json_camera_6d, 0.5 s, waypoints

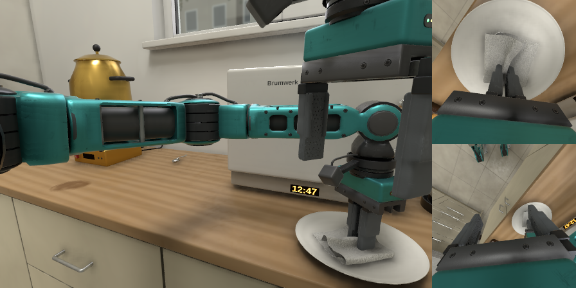R 127 16 218, 2 98 22, -33 -20 92, 94. L 257 167 410, 2 98 21, -20 -21 96, 12. Camera 280, -2 -98 -22
{"right": {"position": [0.127, 0.016, 0.218], "rotation": [-0.943, 0.090, -0.320, -0.331, -0.200, 0.922], "gripper": 0.094}, "left": {"position": [0.257, 0.167, 0.410], "rotation": [-0.980, 0.064, -0.188, -0.198, -0.206, 0.958], "gripper": 0.012}}

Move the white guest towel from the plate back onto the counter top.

{"right": {"position": [0.127, 0.016, 0.218], "rotation": [-0.943, 0.090, -0.320, -0.331, -0.200, 0.922], "gripper": 0.094}, "left": {"position": [0.257, 0.167, 0.410], "rotation": [-0.980, 0.064, -0.189, -0.198, -0.206, 0.958], "gripper": 0.006}}
